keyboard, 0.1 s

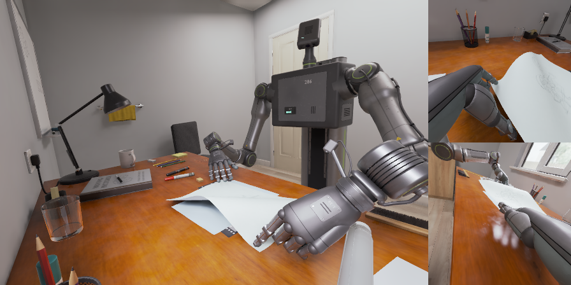R 47 345 871, 25 93 -26, -3 -26 -96, 34, tips 66 124 89, 31 167 120, 5 184 119, -21 173 115, -47 146 101. L 137 289 405, -19 79 59, 91 -8 40, 82, tips 18 13 147, 18 -122 148, 7 -52 88, -12 -48 78, -25 -47 71. Camera 1057, -1 18 98, 100 7 0

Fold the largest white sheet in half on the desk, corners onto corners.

R> middle 0 -1 2 L> a1 w2 q2 x17
